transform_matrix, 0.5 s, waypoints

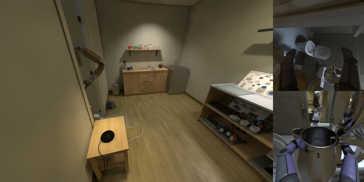R 58 -646 194, -3 -99 -14, -100 3 0, 106, tips 0 -61 147, 0 62 147. L 213 221 137, 69 -62 -37, 28 -24 93, 126, tips 0 75 146, 0 -74 147. Base. Camera 1335 761 615, -89 14 -44, 16 99 0
right matrix: -0.003 -1.000 -0.031 0.058 -0.137 0.031 -0.990 -0.646 0.991 0.002 -0.137 0.194; gripper: 0.106; thumb: 0.000 -0.061 0.147; index: 0.000 0.062 0.147
left matrix: 0.666 0.281 0.691 0.213 0.746 -0.244 -0.619 0.221 -0.005 0.928 -0.372 0.137; gripper: 0.126; thumb: 0.000 0.075 0.146; index: 0.000 -0.074 0.147
base: 0.000 0.000 0.000

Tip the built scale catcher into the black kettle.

right matrix: -0.001 -0.999 -0.032 0.053 -0.143 0.032 -0.989 -0.652 0.990 0.003 -0.143 0.191; gripper: 0.092; thumb: 0.000 -0.027 0.147; index: 0.000 0.020 0.148
left matrix: 0.667 0.279 0.691 0.208 0.745 -0.248 -0.619 0.214 -0.001 0.928 -0.373 0.139
base: 0.019 -0.138 -0.081
